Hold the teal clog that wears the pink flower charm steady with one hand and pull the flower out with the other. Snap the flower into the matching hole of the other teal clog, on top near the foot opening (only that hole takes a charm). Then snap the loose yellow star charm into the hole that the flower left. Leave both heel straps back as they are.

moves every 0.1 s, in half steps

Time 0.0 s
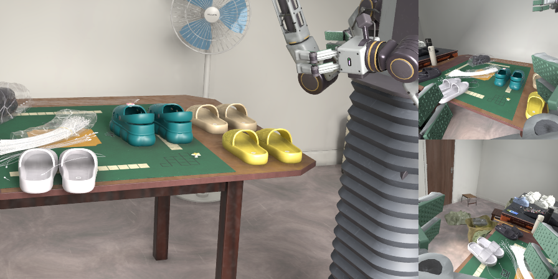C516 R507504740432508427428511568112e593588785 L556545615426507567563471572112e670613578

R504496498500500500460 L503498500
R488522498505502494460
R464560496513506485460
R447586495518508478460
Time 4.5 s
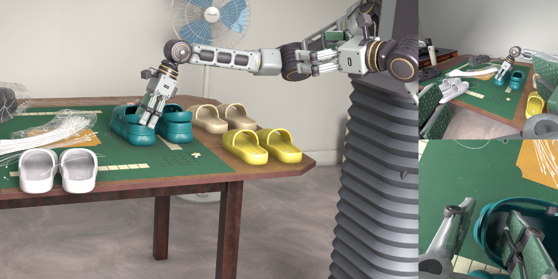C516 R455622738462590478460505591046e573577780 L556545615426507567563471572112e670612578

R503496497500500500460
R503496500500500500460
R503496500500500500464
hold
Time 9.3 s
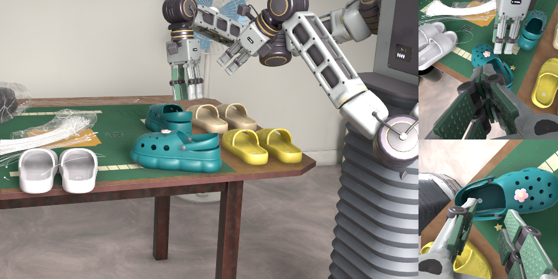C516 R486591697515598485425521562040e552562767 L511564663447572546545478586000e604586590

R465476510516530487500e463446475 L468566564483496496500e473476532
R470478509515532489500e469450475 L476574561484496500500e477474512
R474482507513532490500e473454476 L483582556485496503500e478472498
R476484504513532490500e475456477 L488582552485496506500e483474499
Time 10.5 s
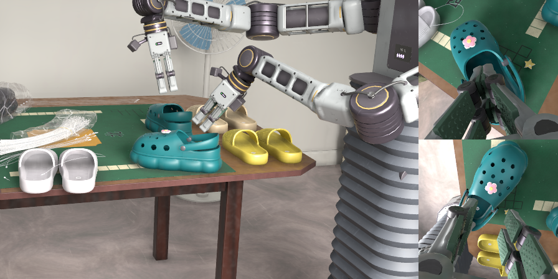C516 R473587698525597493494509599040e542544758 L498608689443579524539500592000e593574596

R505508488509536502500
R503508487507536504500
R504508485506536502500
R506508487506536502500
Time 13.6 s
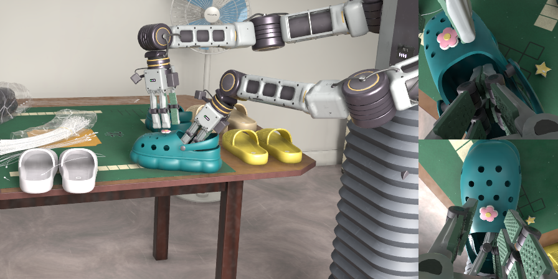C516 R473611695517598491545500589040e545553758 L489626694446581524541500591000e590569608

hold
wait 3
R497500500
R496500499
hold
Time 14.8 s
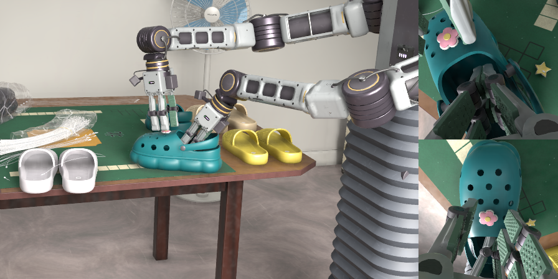C516 R472613695517598491545500589040e544554757 L489626694446581524541500591000e590569608

R498514499
hold
R500502500
R500500500500500500460
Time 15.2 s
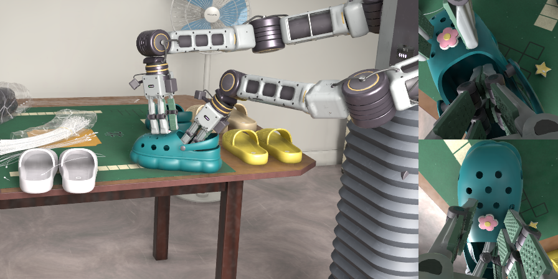C516 R472615695517598491546500589040e545554757 L489626694446581524541500591000e590569608

hold
hold
hold
hold
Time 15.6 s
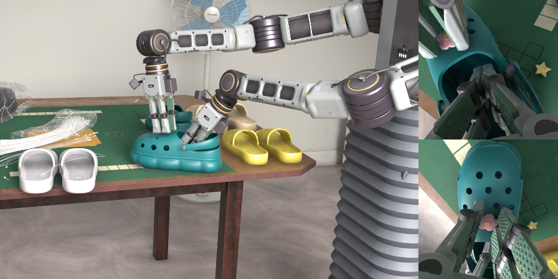C516 R472615695517598491546500589022e545554757 L489626694446581524541500591000e590569608

R498494499
R498486499
R497480497
R497472497
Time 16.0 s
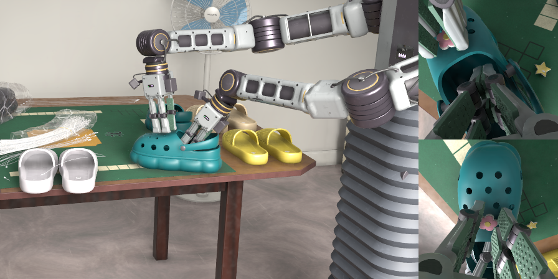C516 R472613694517598491546500589022e544554757 L489626694447581524541500591000e590569608

R498476499
R498484499
R497484497
R497482497
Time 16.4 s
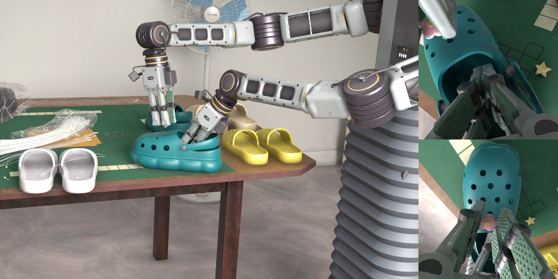C516 R471609694517598491546500589022e544552757 L489626694446581524541500591000e590569608

R502478501
R506476502
R505484504
R502494501
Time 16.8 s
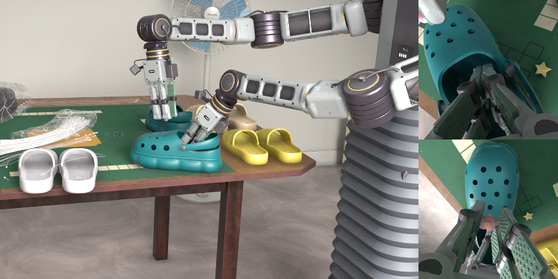C516 R472605694517598491546500589022e544551758 L489626694446581524541500591000e590569608

hold
hold
R498494534503508513500 L501530493499498502500
R497490570505516525500 L503508497502500504500
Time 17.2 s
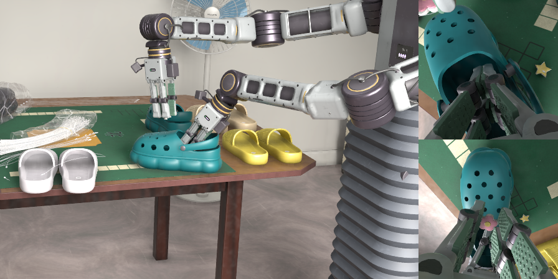C516 R471604699510599492549502587022e545551761 L489626694446580525541500591000e590569608

R499488590504520529500 L508486496503500505500
R500488588504520529500 L515462494
R501484587506520531500 L525436489
R502484589506522531500 L528426484
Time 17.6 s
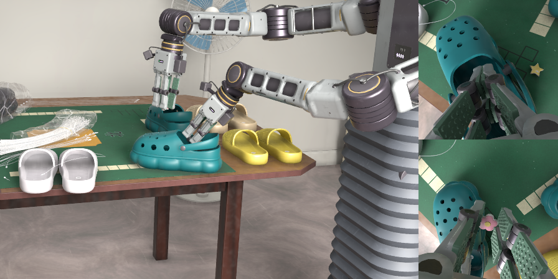C516 R470602719486599495560512579022e556547781 L492617692444579525541500591000e590569601

R501490597504522527500 L535424482
R499492602502522520500 L542422480
R499492602498522512500 L558430470498500496500
R501494597496520505500 L573440462497500495500
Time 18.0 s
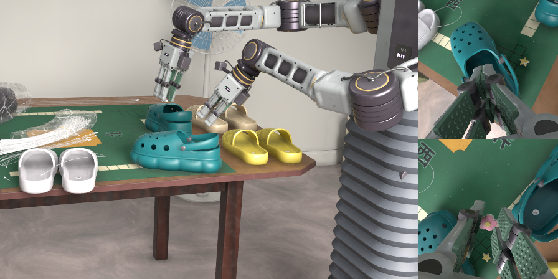C516 R469601741474596498570520568022e569541794 L503602687445580525541500591000e590566590

R502496592495518496500 L585452453498500493500
R503496588495518491500 L592460451498502493540
R503498585491516485500 L595466451496502492540
R503498585488516480500 L595466451496500492540
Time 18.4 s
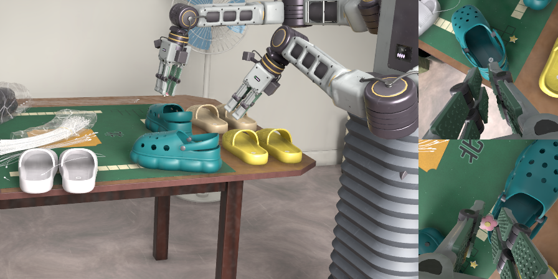C516 R468601760482598496580517557022e574538798 L523594678449582524542500591022e594566576

R503498588486516476500 L595466451496500492540
R503500585486514473500 L595466451496500492540
R502500577488512474500 L589468454496500492540
R502502569488512477500 L580470457496500492540
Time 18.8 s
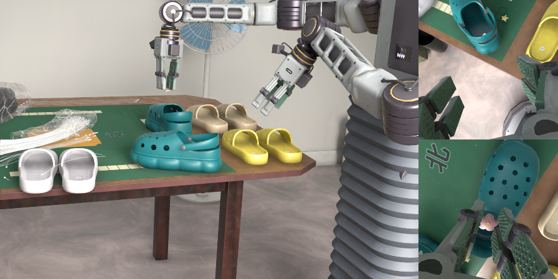C516 R468601776499599487587507548022e569540795 L540588670452585523542499591084e600565564

R504508558491510482500 L559478469498500493528
R505518538495508488500 L531488484
R502526520498504493500
R502530507 L501498498498500499500
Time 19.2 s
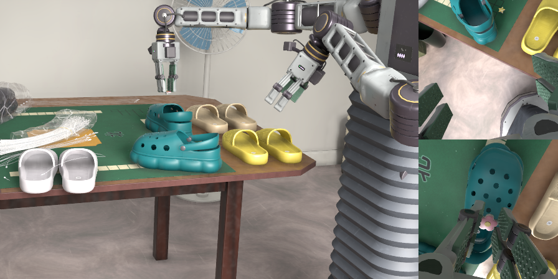C516 R468607786509598482590500543022e564543790 L547585666454586522542499591112e602565560

R503524500
hold
R504498498
hold
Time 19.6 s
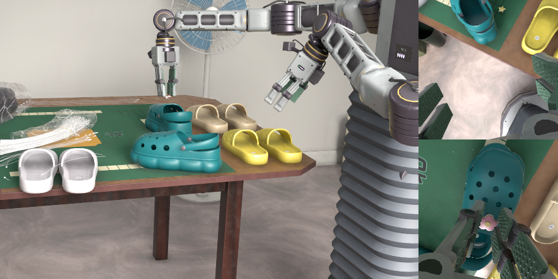C516 R468609786508598482590500543022e564544790 L547586666455586522542499591112e602564560

hold
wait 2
R504494498
hold
R506494499
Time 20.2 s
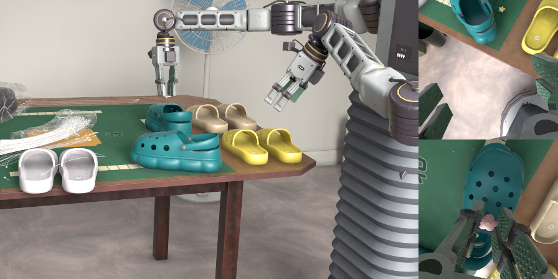C516 R468609786508598482590500543022e564544790 L547586666455586522542499591112e602564560

hold
hold
R504512493500502500500
R503526490500504500500
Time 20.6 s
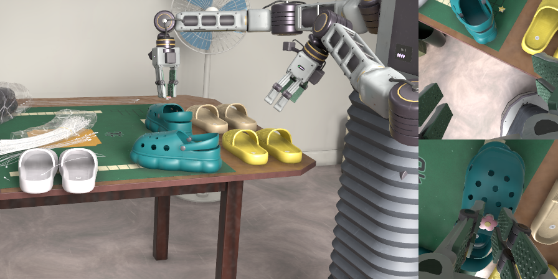C516 R468611785508598482591500542022e564544790 L547586666455586522542499591112e602564560

R502524491500504500500
R503510497
R504506498
R504504498
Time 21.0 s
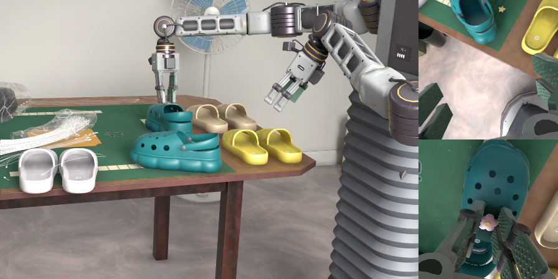C516 R468614785508598482591500541022e564545790 L547586666455586522542499591112e602564560

R504502498
hold
hold
R504504498
R504506498
R504508498
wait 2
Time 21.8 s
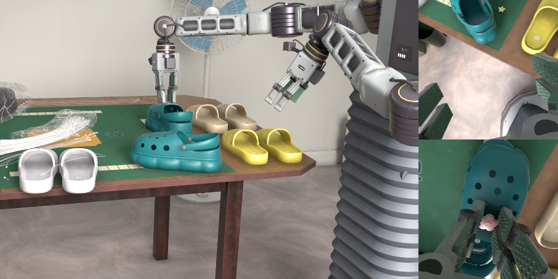C516 R468614785508598481591500540022e564546789 L548585665455586522542499591112e602564560

R507514498501500498500
R507520498
R507522498
R507522498504498498500
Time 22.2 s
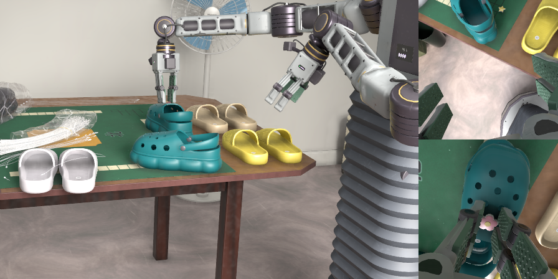C516 R468615785508598481592501540021e564546789 L548585665455586522542499591112e602564560

hold
hold
R508530499503500497500
R510538498
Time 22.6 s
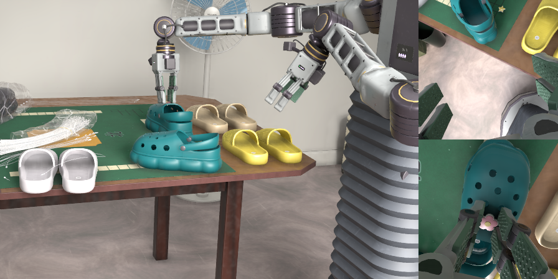C516 R468615784508598482591500541021e563546789 L548585665455586522542499591112e602564561

R511538499
hold
hold
R504520498
R498504499501500498500
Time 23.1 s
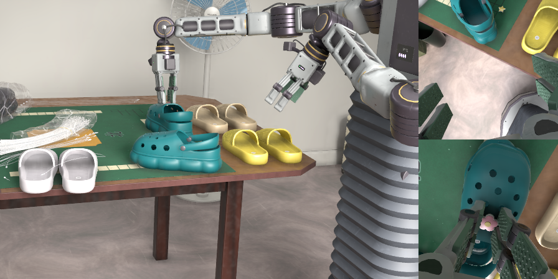C516 R468615784509598482591500541021e563546788 L548586665455586522542499591112e602564561

R498496499
R500488497
hold
R504488498 L505496497
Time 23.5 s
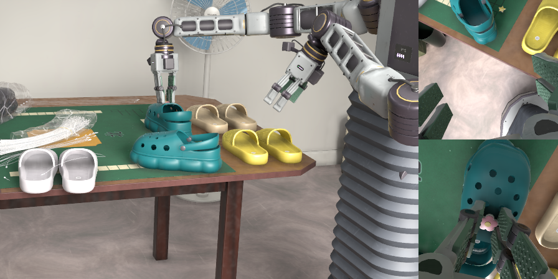C516 R467615784509598482591499541021e563546789 L547586666455587522542499591112e602564560

hold
hold
hold
hold
R503498497
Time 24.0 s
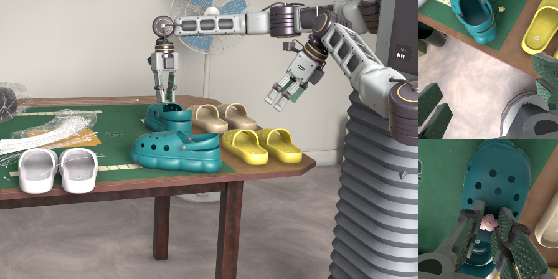C516 R467614784509598482591499541021e563546789 L547586666455586522542499591112e602564560

R503502497
R504502498
R503498500499500502517
hold
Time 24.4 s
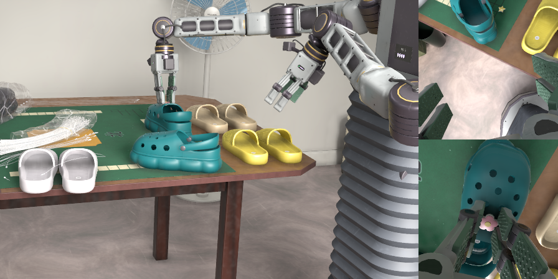C516 R467615784508598481591500541025e563546789 L547586666455586522542499591112e602564560

hold
R504496498
R504494498
R504484498
